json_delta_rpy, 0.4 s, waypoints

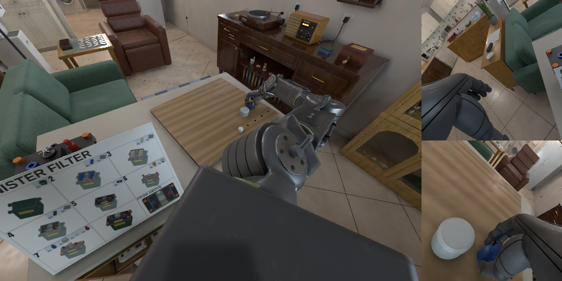R 197 -770 858, 0 0 -100, 86 -50 0, 23, tips 13 21 104, 20 57 105, 5 56 105, -8 34 55, -18 32 50. L 514 242 1244, 0 0 -100, -100 0 0, 81, tips 13 10 103, 18 -89 104, 3 -90 105, -11 -90 102, -24 -88 86. Base. Head -63 52. Camera 86 -69 1409, 28 -55 -78, -89 -45 0

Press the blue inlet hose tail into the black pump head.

{"right": {"position": {"x": 0.0, "y": 0.0, "z": -0.1}, "grip": 0.21, "thumb": {"thumb_x": 0.0, "thumb_y": 1.2, "thumb_z": 0.7}, "index": {"index_x": 0.0, "index_y": -7.2, "index_z": 0.2}, "middle": {"middle_x": 1.0, "middle_y": -0.6, "middle_z": 0.1}, "ring": {"ring_x": 0.0, "ring_y": 0.0, "ring_z": -0.7}, "little": {"little_x": 0.2, "little_y": 0.0, "little_z": 0.1}}, "left": {"position": {"x": 0.0, "y": -0.1, "z": 0.0}, "rotation": {"roll": -0.1, "pitch": 0.0, "yaw": 0.0}}, "head": {"pan": 0.1, "tilt": 0.0}}
